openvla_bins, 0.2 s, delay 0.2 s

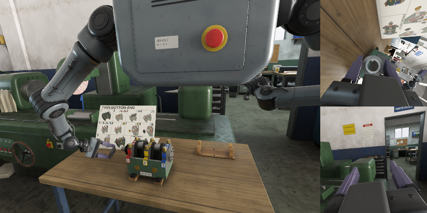R 434 -181 886, 11 -46 88, 98 -10 -18, 80. L -274 250 933, 85 32 42, 34 -94 4, 55. Base. Camera 1370, -5 -96 -28

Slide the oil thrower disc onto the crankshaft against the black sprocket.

128 128 128 128 128 128 217 142 120 124 116 124 118 122 128 128 128
